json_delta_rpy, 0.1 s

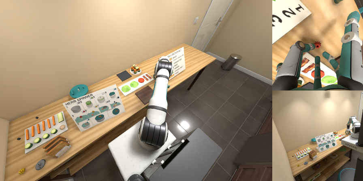R 509 -548 917, 0 0 -100, 16 99 0, 32, tips 0 -25 147, 107 -35 135, 14 19 147, -14 19 147, -113 -37 129. Base. Camera 3 139 1740, 50 -36 -79, -59 -81 0

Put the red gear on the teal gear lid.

{"arm": {"position": {"x": 0.3, "y": 1.0, "z": -6.1}, "grip": 0.21}}
